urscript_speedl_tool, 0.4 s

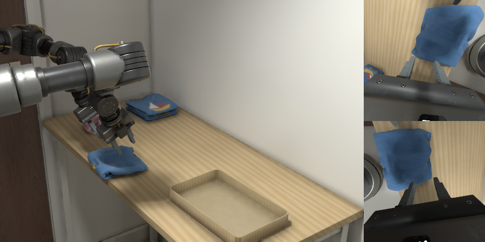R -187 760 1515, 23 89 39, 74 -42 52, 47. L -265 760 1631, 44 89 9, -75 42 -52, 47. Base. Camera 867, 0 41 91, 100 0 0

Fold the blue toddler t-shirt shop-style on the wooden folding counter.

speedl(in_tool([0.007, -0.073, -0.028, -0.27, 0.06, -0.06]), a=5) # right
rq_move(119) # right
speedl(in_tool([0.018, 0.077, -0.028, 0.25, 0.06, 0.06]), a=5) # left
rq_move(120) # left
set_base([0.000, 0.000, 0.000])
